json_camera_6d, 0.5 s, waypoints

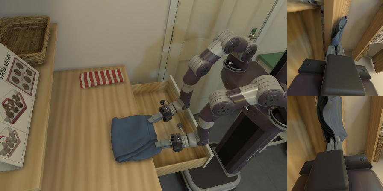R 40 147 1096, -87 45 -19, -14 -61 -78, 7. L 73 259 996, -98 18 8, -18 -67 -72, 10. Base. Camera 1755, 7 -69 -72
{"right": {"position": [0.040, 0.147, 1.096], "rotation": [0.468, 0.656, -0.593, -0.141, -0.607, -0.782], "gripper": 0.007}, "left": {"position": [0.073, 0.259, 0.996], "rotation": [0.080, 0.717, -0.693, -0.182, -0.673, -0.717], "gripper": 0.010}, "base": [0.000, 0.000, 0.000]}

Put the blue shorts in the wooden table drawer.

{"right": {"position": [0.046, 0.147, 1.098], "rotation": [0.468, 0.657, -0.592, -0.138, -0.607, -0.783], "gripper": 0.008}, "left": {"position": [0.079, 0.259, 0.998], "rotation": [0.080, 0.717, -0.693, -0.182, -0.673, -0.717], "gripper": 0.005}, "base": [0.000, 0.000, 0.000]}
